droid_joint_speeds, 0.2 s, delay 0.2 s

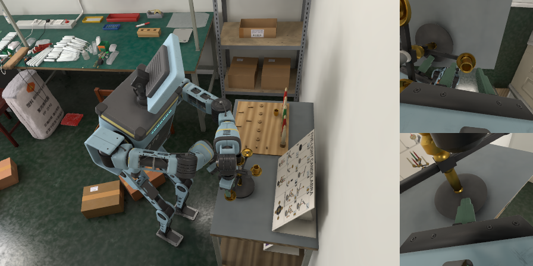R joints 106 -16 -128 92 -140 97 -39, 464 48 32, 81 -25 -54, -29 -96 0, 0. L joints 111 -8 -88 56 -92 92 -109, 538 -84 174, 0 1 -100, 13 -99 -1, 46. Torso joints 444. Base. Camera 950 -772 1445, -41 54 -73, 86 49 -12

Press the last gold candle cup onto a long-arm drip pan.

[0.00, 0.00, 0.00, 0.00, 0.00, 0.00, 0.00, 1.00, 0.19, 0.32, 0.08, 0.09, 0.08, 0.17, -0.17, 0.56, 0.000, 0.000, 0.000, 0.00]
